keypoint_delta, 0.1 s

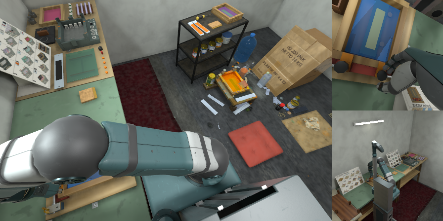R -465 666 45, -61 79 7, 79 61 -9, 35, tips 15 22 124, 24 71 126, 7 72 125. Base. Camera 766, 0 87 50, 100 0 0

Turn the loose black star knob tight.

R498505504499501491508505495t500500500i500500500m500500500 B500500500
